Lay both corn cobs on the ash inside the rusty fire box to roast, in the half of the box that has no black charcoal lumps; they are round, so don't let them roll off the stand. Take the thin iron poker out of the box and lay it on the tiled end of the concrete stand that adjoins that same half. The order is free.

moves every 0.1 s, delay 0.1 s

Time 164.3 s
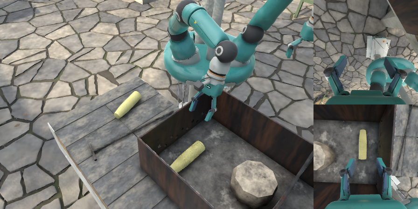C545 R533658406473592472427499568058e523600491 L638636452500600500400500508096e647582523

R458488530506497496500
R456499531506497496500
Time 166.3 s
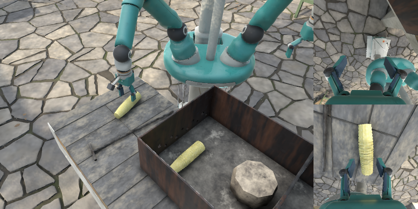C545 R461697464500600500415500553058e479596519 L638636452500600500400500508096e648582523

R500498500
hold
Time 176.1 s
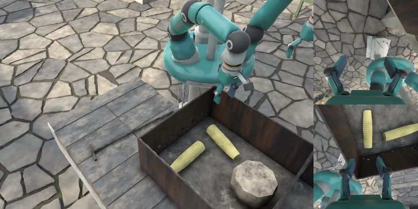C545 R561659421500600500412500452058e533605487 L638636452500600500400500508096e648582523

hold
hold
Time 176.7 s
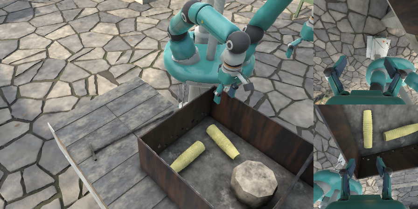C545 R561659421500600500412500452058e533605487 L638636452500600500400500508096e648582523

done
